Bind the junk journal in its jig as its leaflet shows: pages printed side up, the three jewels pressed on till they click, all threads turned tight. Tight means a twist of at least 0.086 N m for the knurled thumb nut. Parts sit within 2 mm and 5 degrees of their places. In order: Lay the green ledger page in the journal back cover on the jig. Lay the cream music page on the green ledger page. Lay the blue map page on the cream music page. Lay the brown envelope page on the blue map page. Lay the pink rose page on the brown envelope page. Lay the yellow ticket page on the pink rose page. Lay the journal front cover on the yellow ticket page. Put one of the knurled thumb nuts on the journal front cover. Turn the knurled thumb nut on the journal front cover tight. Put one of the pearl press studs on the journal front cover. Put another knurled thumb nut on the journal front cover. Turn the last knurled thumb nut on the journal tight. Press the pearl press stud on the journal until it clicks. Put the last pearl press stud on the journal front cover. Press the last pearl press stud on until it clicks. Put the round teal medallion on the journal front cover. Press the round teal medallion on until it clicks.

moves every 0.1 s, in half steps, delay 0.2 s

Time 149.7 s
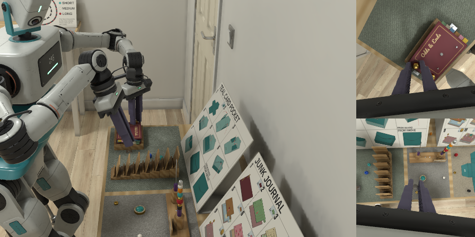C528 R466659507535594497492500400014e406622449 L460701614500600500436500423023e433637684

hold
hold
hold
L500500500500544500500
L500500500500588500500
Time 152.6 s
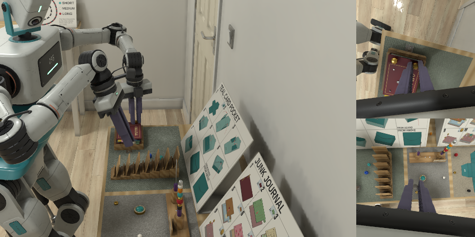C528 R466659507535594497492500400014e406622449 L460701614500600500589500546015e434630685

L500500500500502500510
L500500500500502500508
hold
hold
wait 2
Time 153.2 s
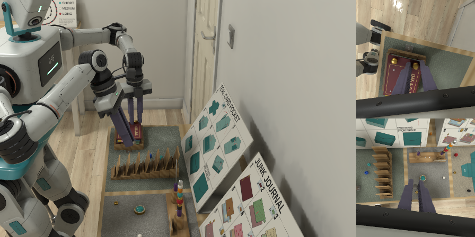C528 R466659507535594497492500400014e406622449 L460701614500600500589500545022e434630685

L500500500500492500500
L500498500500456500500
L500498500500418500500
L500500500500402500500
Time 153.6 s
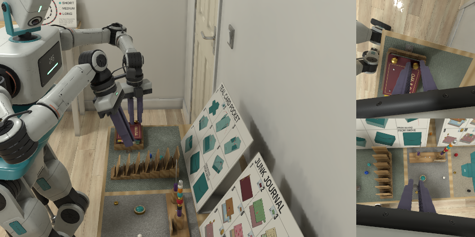C528 R466659507535594497492500400014e406622449 L460701614500600500582500558023e434630685

L500502500500400500500
L500500500500398500500
L500500500500404500500
L500500500500442500500
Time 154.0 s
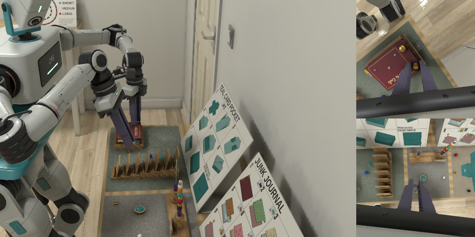C528 R466659507535594497492500400014e406622449 L460701614500600500519500598023e434632685

L500500500500480500500
hold
L500500500500502500477
hold
